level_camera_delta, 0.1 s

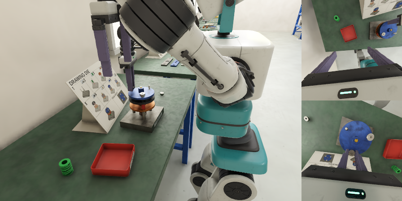R -114 372 852, 0 100 0, -19 0 -98, 25. L -103 159 539, 0 100 0, 29 0 96, 128. Base. Camera 1394, -2 47 88, 100 5 0

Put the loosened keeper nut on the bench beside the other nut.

R500500500500442500475 L500500500 B500500500
